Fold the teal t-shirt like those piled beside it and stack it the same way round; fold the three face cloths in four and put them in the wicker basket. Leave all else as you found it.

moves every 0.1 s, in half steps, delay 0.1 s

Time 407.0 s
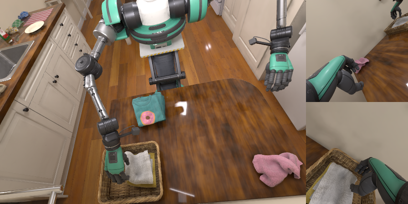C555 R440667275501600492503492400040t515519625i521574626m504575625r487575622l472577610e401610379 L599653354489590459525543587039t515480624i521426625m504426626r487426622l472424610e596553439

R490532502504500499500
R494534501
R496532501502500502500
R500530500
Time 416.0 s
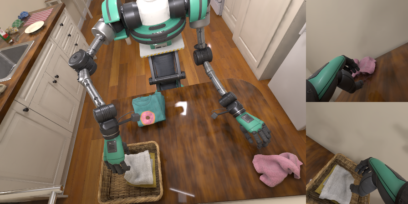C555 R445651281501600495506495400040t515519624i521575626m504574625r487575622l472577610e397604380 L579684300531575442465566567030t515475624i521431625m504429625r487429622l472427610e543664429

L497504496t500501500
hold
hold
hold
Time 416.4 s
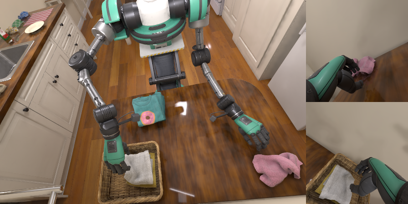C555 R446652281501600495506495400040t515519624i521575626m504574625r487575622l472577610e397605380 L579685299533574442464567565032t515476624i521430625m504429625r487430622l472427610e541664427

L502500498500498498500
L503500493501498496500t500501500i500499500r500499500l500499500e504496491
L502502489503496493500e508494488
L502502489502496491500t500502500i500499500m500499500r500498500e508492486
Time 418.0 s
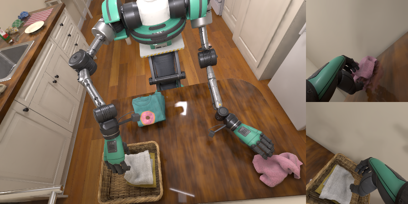C555 R446652282501600495506495400040t515519624i521575626m504574625r487575622l472577610e397605380 L582686290557566451473571565039t514480624i521426625m504426625r487426622l472424610e547657414

hold
hold
L499500496
L499500494
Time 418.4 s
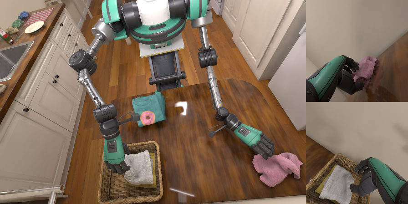C555 R446652282501600495506495400040t515519624i521575626m504574625r487575622l472577610e397604380 L582686290557566451473571565039t514480624i521426625m504426625r487426622l472424610e547657414

L498500492502502500500e511492492
L498502492e514490489
L500502490e508490486
L498500488e501490485
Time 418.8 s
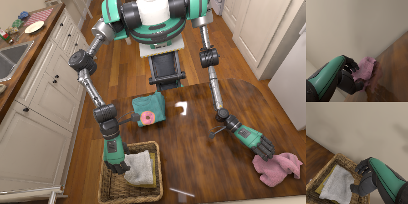C555 R446651281501600495506495400040t515519624i521575626m504574625r487575622l472577610e397604380 L582687289557566452473571565039t514480624i521426625m504426625r487426622l472424610e549655412

L495500487e497490484
L495498487
L495498487
L493498487
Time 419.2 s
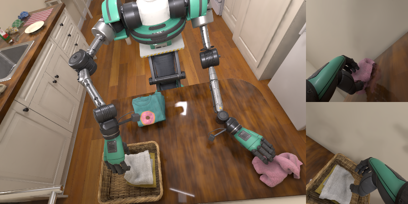C555 R446652281501600495506495400040t515519624i521575626m504574625r487575622l472577610e397605380 L581687286557566452473571566039t514480624i521426625m504426625r487426622l472424610e548653409

L492496489
L489494494
L489490498
L492490500
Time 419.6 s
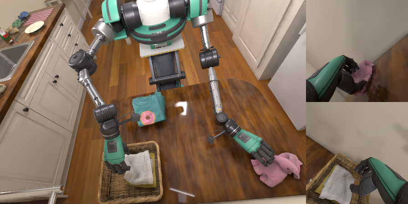C555 R446652281501600495506495400040t515519624i521575626m504574625r487575622l472577610e397604380 L579686284557566452473571565039t514480624i521426625m504426625r487426622l472424610e547651407

L494490499
L494490499
L496492501
L498492500
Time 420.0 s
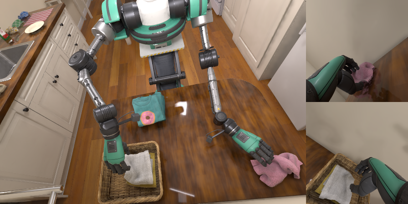C555 R446652281501600495506495400040t515519624i521575626m504574625r487575622l472577610e397604380 L578684284557566452473571566039t514480624i521426625m504426625r487426622l472424610e547651407

L498494500
hold
hold
hold
L501498504504500501500i500501500
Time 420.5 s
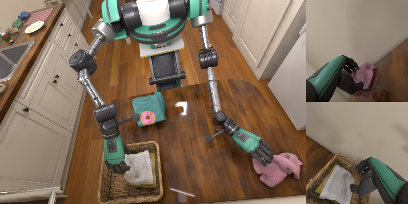C555 R446652281501600495506495400040t515519624i521575626m504574625r487575622l472577610e397604380 L577683284557566452473571565039t514480624i521426625m504426625r487426622l472424610e546652407

L501498506507500503500t501499500i500502500m500501500r500502500l500501500e507504507
L502500508509500504500t501496500e510506508
L502502510511500506500t500499500i500502500r500503500e508506509
L502502510514502508500t500497500i500502500l500502500e505504507
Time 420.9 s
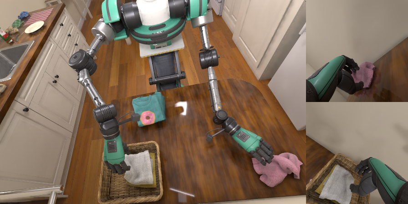C555 R446652282501600495506495400040t515519624i521575626m504574625r487575622l472577610e397605380 L578683285556569454472567568037t515479624i521427625m504427625r487427622l472424610e547652408

L502502510516502507500t501491499i500505499m500503500r500502500l500503500e507502507
L504504509516502507500t500501500i500500501m500500501e511500502
L504506509516502509500t500494499i500504500m500502500r500502500l500503500e510498500
L503506507516502509500t499502500i500501500e511494496
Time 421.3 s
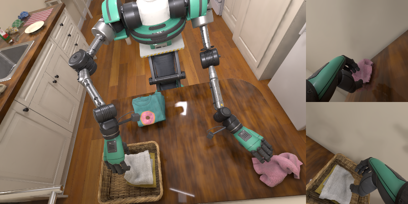C555 R445652282501600495506495400040t515519624i521575626m504574625r487575622l472577610e397605380 L578684287551577462470558575028t516473624i521431625m504429625r487429622l472427610e549653409

L503508504516500509500t500498500r500502500l500503500e513492491
L503510504518500507500t501493499i500504499m500503500e512490488
L504510501517502505500t500500501i500501500m500503500r500502500e510488488
L504510501515502503500t500498500i500502500m500501500e510486486
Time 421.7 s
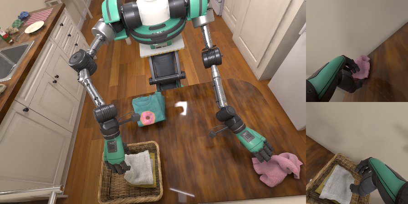C555 R446652282501600495506495400040t515519624i521575626m504574625r487575622l472577610e397605380 L578687288546584471467547582026t515472623i521433625m504430625r487431622l472430610e551651408

L502510502515500501500t499504501i500499501m500501500e508486486
L502510502512500500500m500501500e504486487
L504508499508500500500e500488488
Le498494492
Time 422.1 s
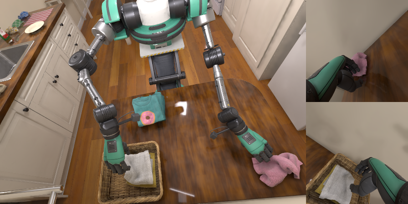C555 R446652282501600495506495400040t515519624i521575626m504574625r487575622l472577610e397605380 L579689289545587480467537587025t515472624i521433626m504432625r487433622l472430610e553649405

L500502500502500500500
hold
hold
L500496500498498500500
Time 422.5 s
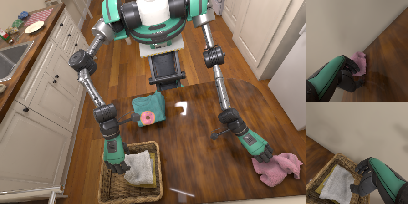C555 R446652282501600495506495400040t515519624i521575626m504574625r487575622l472577610e397604380 L579690289545587482467535587025t515473624i521433626m504433625r487433622l472430610e553648404

L500494502494498501500e511502504
L500492502493498503500e516504507
L502494502491498504500m500499500l501501500e514504508
L500492500491496504500m500501500
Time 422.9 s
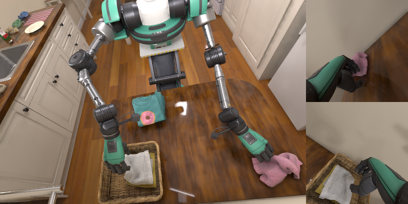C555 R446652281501600495506495400040t515519624i521575626m504574625r487575622l472577610e397604380 L579689289544587479465538585025t515473624i521433626m504433625r487433622l472430610e554648405

L500492500491496504500
L498492500489496504500
L500492498487496505500i500501499m500499500r500501500
L499492494487498505500t500499500m500500501
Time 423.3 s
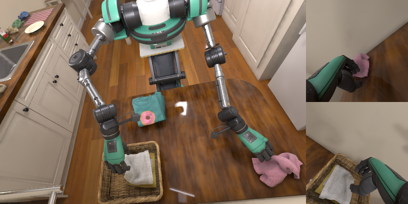C555 R445652281501600495506495400040t515519624i521575626m504574625r487575622l472577610e397604380 L579687289542587473462544581025t515473624i521433626m504434625r487433622l473431610e555649407

L498494490489502504500
L495494485489502504500m500501500
L496496480488502502500
L496498480490502502500t500496499m500502499
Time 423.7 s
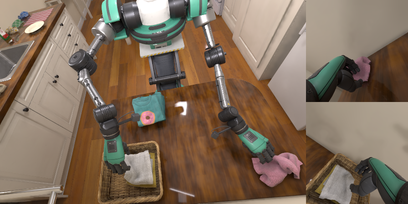C555 R446652282501600495506495400040t515519624i521575626m504574625r487575622l472577610e397604380 L578686286539585465460550577024t515472624i521434625m504434626r487434622l473431610e555649407

L497502484494502501500t500500501i500500501m500501500
L496506491496502501500t500497500m500501500
L497510494t500502500m500499500
L499508496t500501500
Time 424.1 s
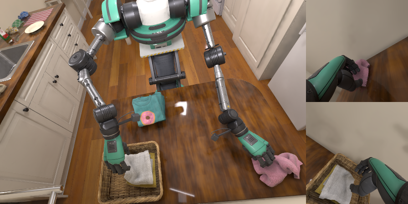C555 R446652281501600495506495400040t515519624i521575626m504574625r487575622l472577610e397604380 L578687283538584461461552576021t515471624i521434626m504435625r487434622l473431610e554648405

hold
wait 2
L500500502
L500504502
L500506500
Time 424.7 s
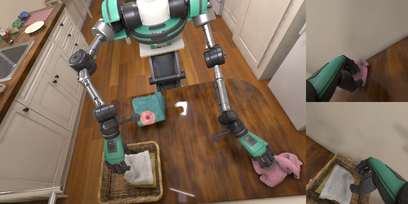C555 R446652281501600495506495400040t515519624i521575626m504574625r487575622l472577610e397604380 L578688282538584461461553576023t515472624i521434626m504434625r487434622l473431610e553647404

L498506500
L498506500
hold
hold
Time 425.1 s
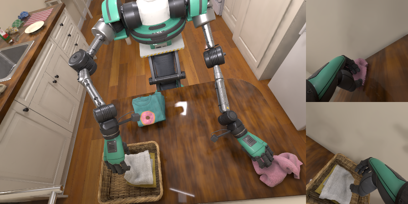C555 R446651282501600495506495400040t515519624i521575626m504574625r487575622l472577610e397604380 L577689282538584461461553576022t514471624i521434626m504434625r487434622l473431610e553647404

L502502500t501502500
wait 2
L500502502t502503501
L498504502502500502500t502504501
L499502504i500499500r500499500
L497502505503498504500t501506501
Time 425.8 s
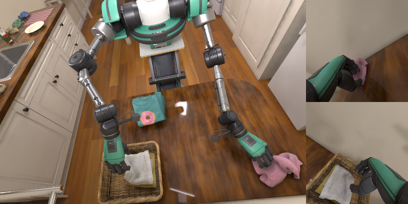C555 R446652282501600495506495400040t515519624i521575626m504574625r487575622l472577610e397604380 L577689282538584462461552576021t515470624i521434626m504434625r487434622l473431610e553647404

L497502507505498503500t501507501m500499500l500499500
L497502507505498503500t501508501
L498502509505498505500t500509501i500499500r500499500
L496504509507498505500m500499500
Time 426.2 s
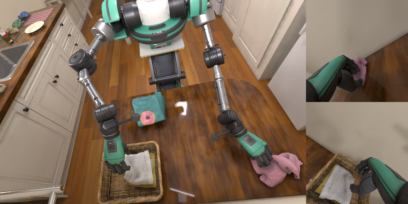C555 R445652282501600495506495400040t515519624i521575626m504574625r487575622l472577610e397604380 L577689284536586464459549577023t516471624i521433626m504433625r487433622l473431610e553648404

L496504509507498507500t500509501i500498500m500499500r500499500l500499500
L496504509507496507500t500509501m500499500
L498504511510496508500t500510501m500498500r500499500l500498500
L496504511510496508500t500510501
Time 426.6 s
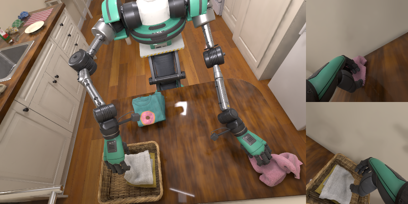C555 R445651282501600495506495400040t515519624i521575626m504574625r487575622l472577610e397604380 L576689285533589469455544578027t515473624i521432626m504432625r487432622l473430610e553648405

L496504511510496510500t500511501i500499499r500498500l500498500
L496504509512496510500m500499500
L496504509512496510500t500511501i500498500m500499500r500498500
L496504511512496510500m500499500
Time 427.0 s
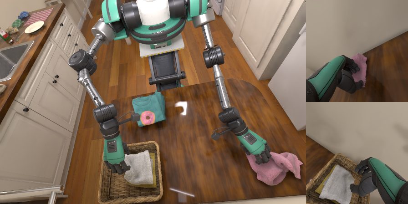C555 R445651282501600495506495400040t515519624i521575626m504574625r487575622l472577610e397604380 L575689288528593476451535580032t515477624i521431625m504430625r487430622l473428610e552647404

L496504511512496510500i500498500m500498500r500499500l500498500
L496504511512496510500i500499500m500499500
L496506509512496510500i500499500m500498500r500498500
L498504509512496510500m500499500
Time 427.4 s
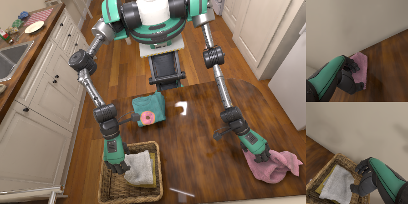C555 R445652282501600495506495400040t515519624i521575626m504574625r487575622l472577610e397604380 L574690290522597485446524581038t515482624i521429625m504429625r487429622l473426610e552646403

L498504509512494510500i500499500m500499500l500499500
L498504509510494510500t501503501
L496502509510496510500i500498500m500499500r500499500l500498500
L498504509510496510500i500499500
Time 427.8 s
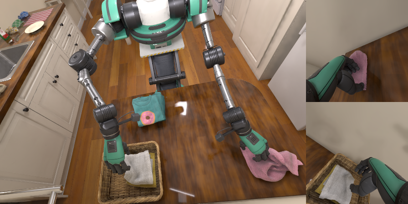C555 R445652282501600495506495400040t515519624i521575626m504574625r487575622l472577610e397604380 L573690292515599494442514580041t515484625i521428625m504428625r487427622l473425610e551644400

L497504507510496508500t500501500i500499500m500499500
L497502507507498507500
L499502506507498507500i500499500m500499500
L499502504505498505500t500500499
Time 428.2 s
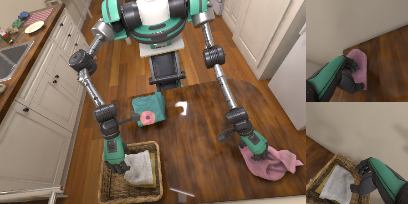C555 R445652282501600495506495400040t515519624i521575626m504574625r487575622l472577610e397604380 L573691294508600501439504579042t515483625i521427625m504427625r487426622l473424610e550642398

L498502502505498503500
Lt500499499
hold
Lt500497500i500502500m500501500r500504499l500503500
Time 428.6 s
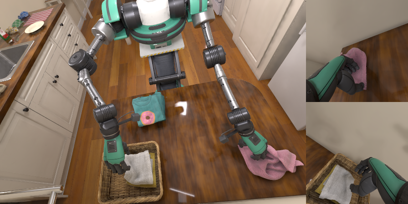C555 R446651282501600495506495400040t515519624i521575626m504574625r487575622l472577610e397604380 L572691294505600504438500579042t515483624i521425625m504426625r487426622l473424610e550640397

Lt500492499i500504499m500502499r500505499l500505500
Lt501489499i500505499m500503499
Lr500503500l500504500
Lt500496500i500503500m500502500
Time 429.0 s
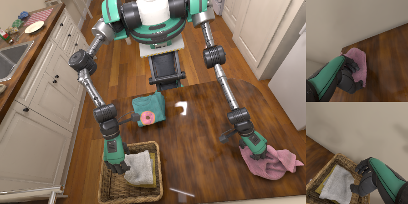C555 R446652282501600495506495400040t515519624i521575626m504574625r487575622l472577610e397604380 L572691294506600504438500579031t516474623i521429624m504428624r487431621l473428610e550640397

Lt500498500i500503500m500502500r500503500l500503500
Lt500501500
Li500501500m500502500r500503500l500503500
L500502502t499502501m500501501
L500504502t499503501i500499501m500500501r500499500l500500499
Li500498501m500499501r500496500l500496499
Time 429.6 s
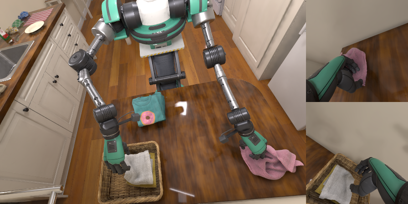C555 R446652282501600495506495400040t515519624i521575626m504574625r487575622l472577610e397604380 L572691294506600504438500579028t515473624i521431625m504431625r487435621l473433610e550641397

Lt500504501r500495500l500494500
L502506500t500501500i500500501m500501500r500498500l500497500
Lt500496500i500501500r500504500l500504500
Lt501491498i500503499m500502499l500506500
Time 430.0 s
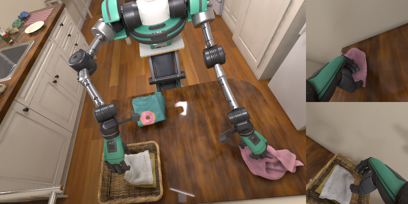C555 R445651282501600495506495400040t515519624i521575626m504574625r487575622l472577610e397604380 L572691294506600504438500579029t515476624i521432625m504431625r487431621l473428609e550640397

L500506502t501491498i500503499r500505500
Lt501492498m500502499l500503500
Lt501491498i500505499m500503500
L500506502t501485495i500509498m500505499
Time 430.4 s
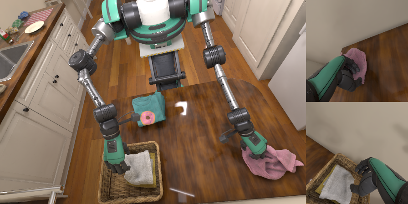C555 R446652282501600495506495400040t515519624i521575626m504574625r487575622l472577610e397604380 L572691294506600504438500579018t516466622i521434624m504433624r487436621l473434609e550640397

Lt502480492i499512496m500507498r500501500
Lt502484494i499510498r500502500l500502500
Lt501493498i500506499m500504500r500503500
Lt500501501i500502500m500501501r500503500l500503500
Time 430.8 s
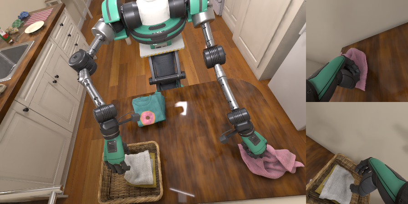C555 R446652282501600495506495400040t515519624i521575626m504574625r487575622l472577610e397604380 L573692294506600504438500579000t517451618i520442623m504439622r487438621l473436609e550640397

L500504502t500504503i500501501r500503500l500503500
L500506500t499506503i500500501m500500501r500503500l500503500
Lt499506503i500499501l500503500
Lt500503502i500500501r500502500
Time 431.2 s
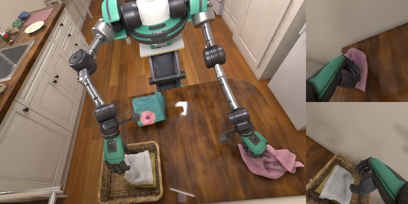C555 R445651282501600495506495400040t515519624i521575626m504574625r487575622l472577610e397604380 L573692294506600504438500579000t516456621i521443624m504440624r487441621l473439609e550640397

Lt500501501m500500501r500502500l500502500
Lt500498499i500501500m500501500
Lt501490496i500505498m500504499r500502500l500502500
L498506502t501488495i500507498
Lt502483492i500510496m501505498
Lt503480490i499513495m501505498
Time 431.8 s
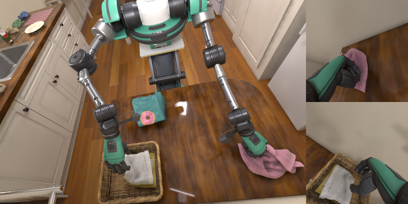C555 R445652282501600495506495400040t515519624i521575626m504574625r487575622l472577610e397604380 L573692294506600504438500579000t516454620i521444624m504443623r487444621l473442609e550640397

Lt504478488i499515494m501506498r500501500l500501500
hold
Lt505479488i499517493m500506498r500502500l500502500
Lr500502500l500502500
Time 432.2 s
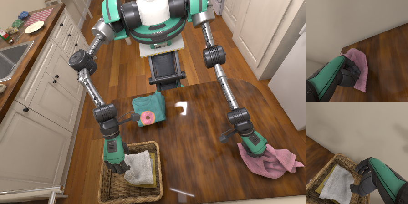C555 R445651282501600495506495400040t515519624i521575626m504574625r487575622l472577610e397604380 L572692294506600504438500579000t515450619i521444624m505446623r487445621l473444609e550640397

L502500500500500500500t500508505i501502501m499501502r500504500l500504500
Lt501507505i503502501r500505500l500505500
Li503503501m500502502r500505500l500505500
Lt501500502i501505500m500504501r500504500l500504500
